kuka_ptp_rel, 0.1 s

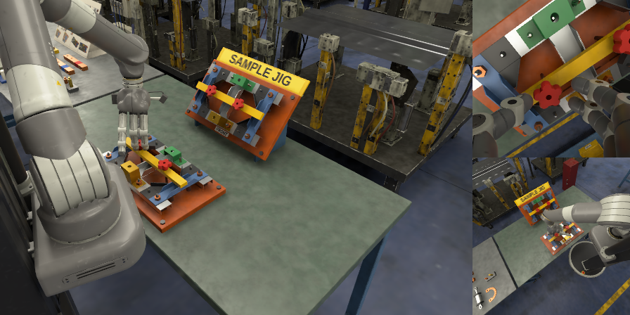R joints -100 41 -45 107 15 70 125, 251 430 127, -13 -16 -98, -28 -94 19, 49, tips 0 -38 176, 30 36 178, 0 35 178, -30 125 157. Torso joints 838. Base. Camera 105 -615 812, 35 72 -60, 90 -43 1

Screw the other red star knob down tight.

PTP_REL {A1 1.51, A2 -1.89, A3 3.77, A4 0.68, A5 -4.46, A6 -2.90, A7 -6.08}
GRIP(49.2)
